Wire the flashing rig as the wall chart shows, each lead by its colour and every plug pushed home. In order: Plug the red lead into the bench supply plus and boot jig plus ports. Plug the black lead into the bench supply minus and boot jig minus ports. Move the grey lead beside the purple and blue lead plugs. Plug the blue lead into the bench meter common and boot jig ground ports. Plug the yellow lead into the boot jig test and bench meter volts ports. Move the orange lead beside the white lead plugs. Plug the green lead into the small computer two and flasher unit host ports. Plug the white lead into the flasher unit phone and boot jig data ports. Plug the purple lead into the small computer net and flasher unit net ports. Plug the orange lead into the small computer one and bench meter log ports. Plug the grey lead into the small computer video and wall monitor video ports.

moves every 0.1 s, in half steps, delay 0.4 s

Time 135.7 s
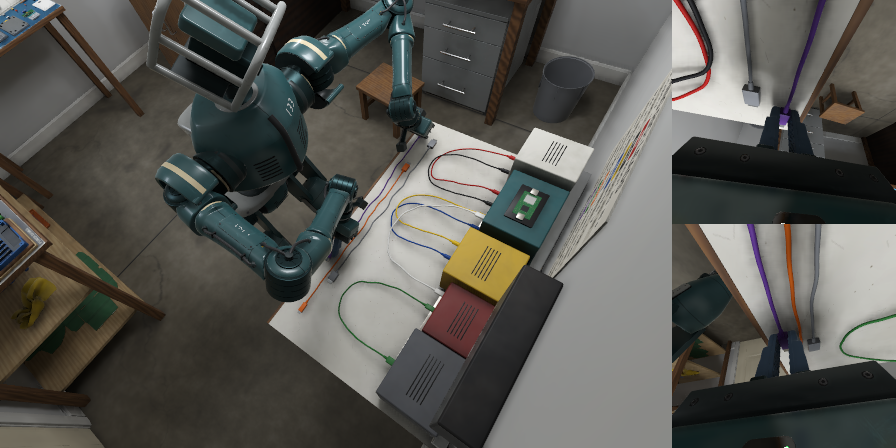C560 R457740368473588462581500442013e450663323 L529741469530588536423500564013e513666519

R523434467499472502500e471440491 L498430421500528500500e539472439
R525434463497470501500e467430495 L492434420500530500500e534470434
R525440461498470499500e462440491 L488440419500530500500
R526450459500468500500e461460484 L488446414500532500500
R527466458500466500500 L489464408500534500500
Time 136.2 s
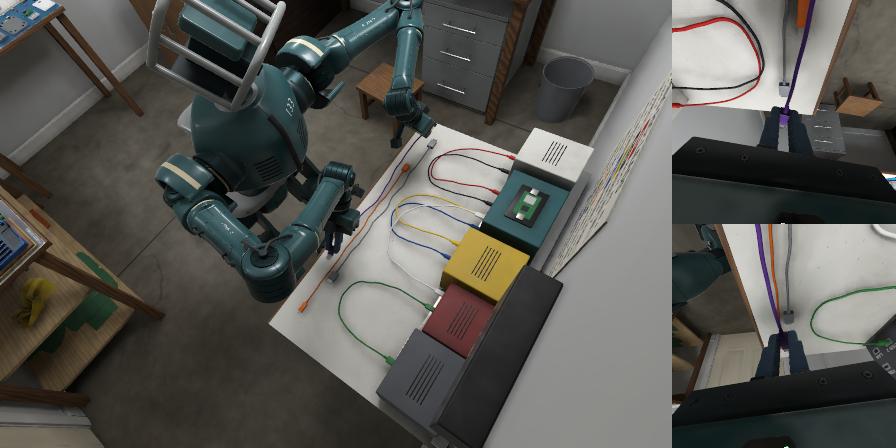C560 R461722361480589458591500458013e444650319 L529723452535588531435499576013e521660509

R530482457500464500500 L491482400500534500500
R531492455500462500500 L492494398500536500500
R532498453498462499500 L493496395500536500500
R531500455498462499500 L495500395500536500500
R531500455500462500500 L494500393500538500500
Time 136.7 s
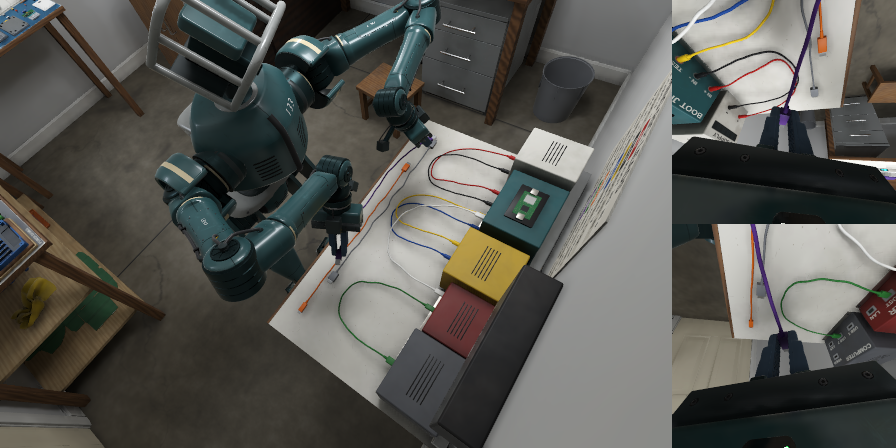C560 R468708351493588454599500486013e434637315 L527708429543588519460499592013e529651489

R531500455500462500500 L493500395498538499500
R531502455501462498500 L495502395498536499500
R531506455501462498500e459524474 L495506395500536500500
R529508454498464499500 L495508395500536500500
R529508454498464499500 L494508393497538501500
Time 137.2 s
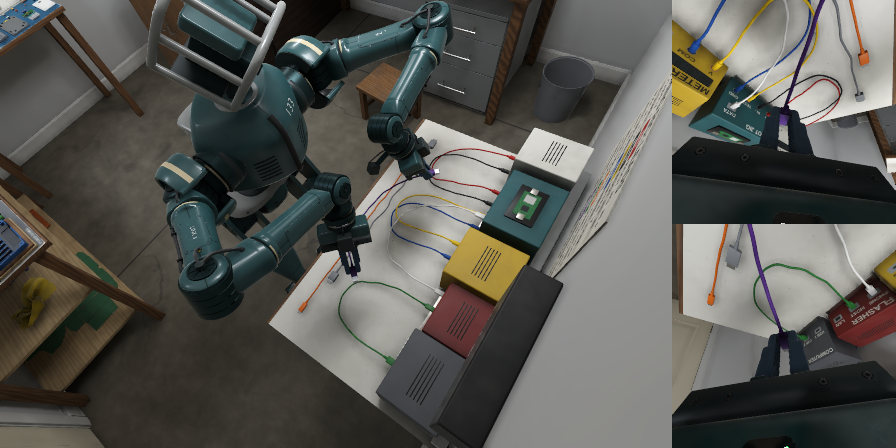C560 R477707338509588454598501521013e425639308 L526707401546588505493498600013e532648465

R531506455500462500500 L495506395497538501500
R531500455500462500500 L496502398500536500500
R530498457498464499500 L499498402500536500500
R529502463498468499500 L503500419498532499500
R525506472500472500500 L511506441498528499500
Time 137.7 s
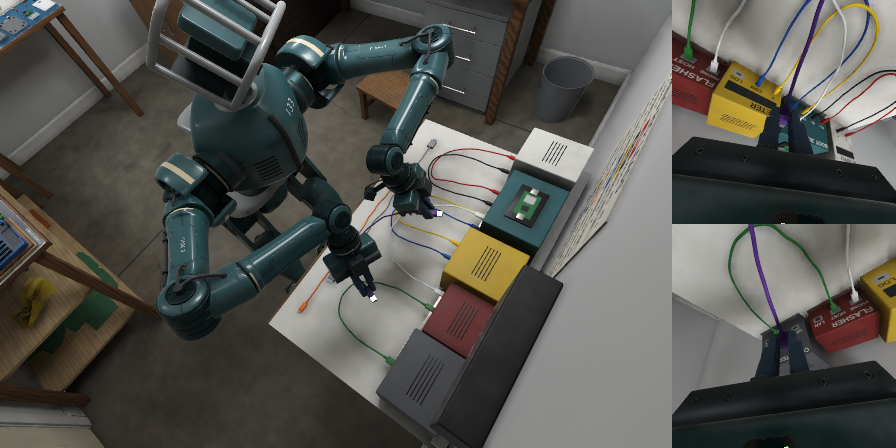C560 R485708326525588460585500553013e414644302 L524708373545589489526498596013e530649446

R518510482500480500500 L512510466498520499500
R512508490500488500500 L510510485498512499500
R506506496 L506506496
R501502498500498500500 L504502500
hold
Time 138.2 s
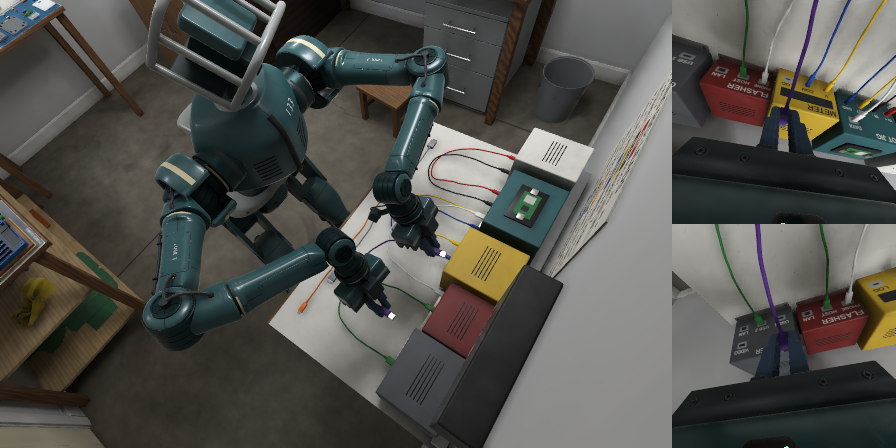C560 R492709316535588469564501577013e407647299 L524709350540589476554498584013e526652434

hold
hold
hold
R499500502
hold
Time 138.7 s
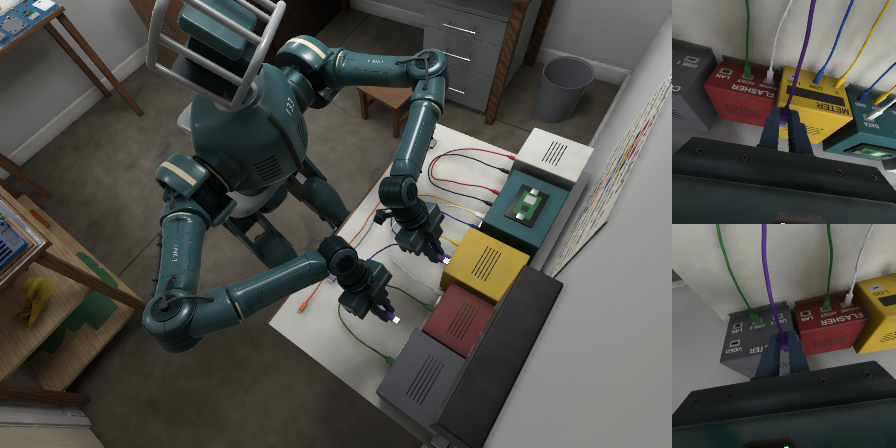C560 R494711314537588471560501580013e407649299 L526711348539588474559498581013e526653433

R499500502
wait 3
B500498500
B500493500
B500486500
B500479500
B500473500
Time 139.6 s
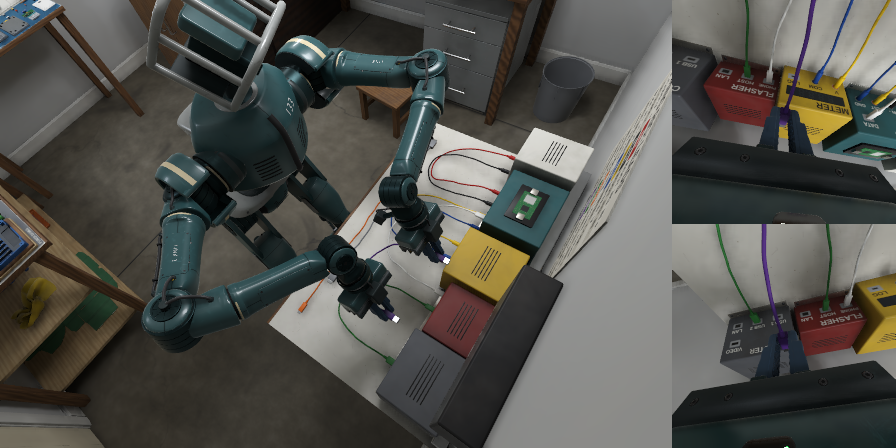C560 R494711314537588471560501580013e407648299 L526711348539588474559498581013e526653433

B501469500
B501467500
B500467499
B500469499
B500472500
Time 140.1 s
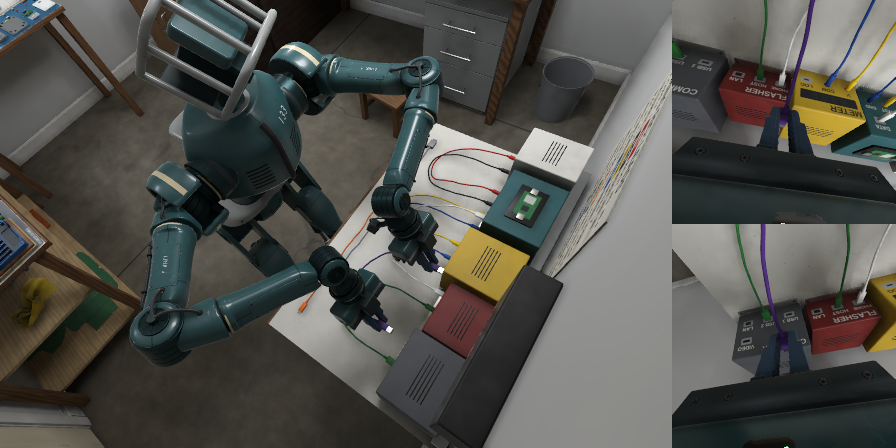C560 R489711308537588471560501580013e402648292 L521711341539588474559498581013e521653427

B501477500
B500483500
B500490500
hold
hold
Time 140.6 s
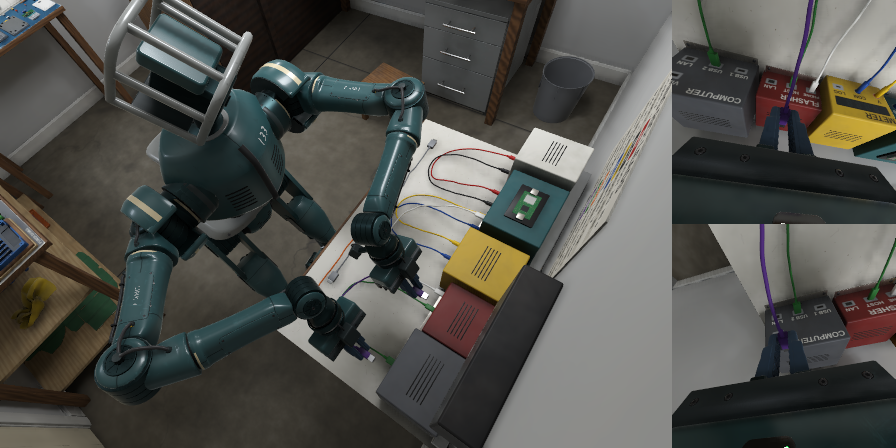C560 R479711293537588471560501580013e392648278 L511711327539588474559498581013e511653412

hold
hold
hold
R500508500 L497510501
R501518498 L494520504
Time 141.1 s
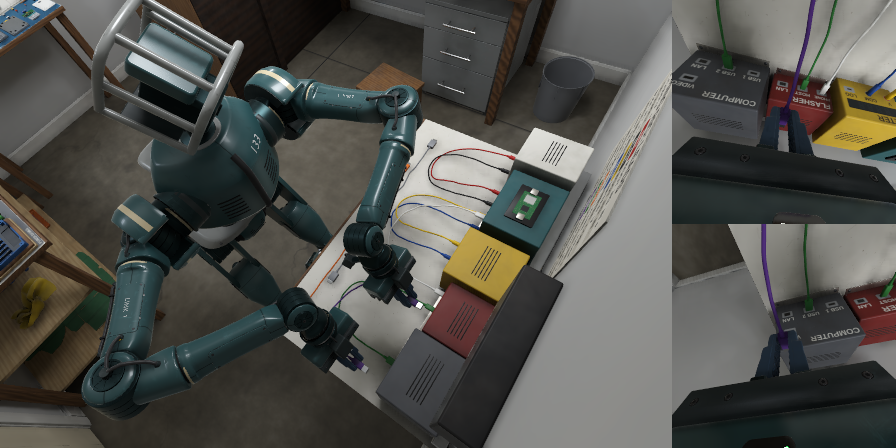C560 R476711289537588471560501580013e389649274 L508711323539588474559498581013e509653408

R503530495 L491534505
R506536492 L492542503
R509538491 L496542500
R511532492 L502536496
R510520494 L506524496
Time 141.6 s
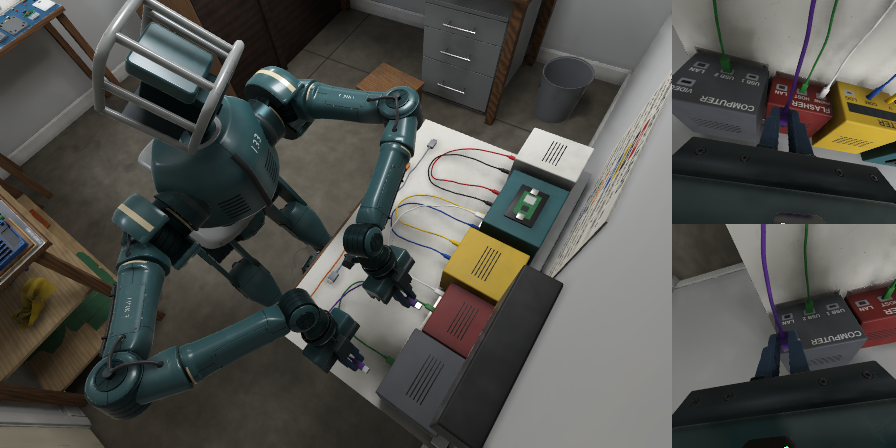C560 R476713289537588471560501580013e389649274 L508713323539588474559498581013e509654408

R507510495 L506512496
R504504497 L504504497
hold
hold
R502512501 L501512498
